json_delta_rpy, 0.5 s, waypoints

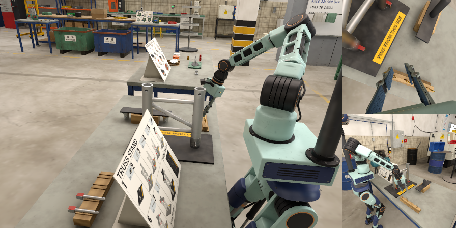R 257 -461 121, 36 -6 -93, 60 -75 29, 40. Base. Camera 322 783 671, 7 -90 -42, -99 -10 4

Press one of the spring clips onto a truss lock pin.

{"arm": {"position": {"x": -50.2, "y": -100.9, "z": -3.3}, "rotation": {"roll": -1.9, "pitch": -4.5, "yaw": -34.6}}, "base": {"forward": 0.0, "left": -0.1, "turn_left": 0.0}}
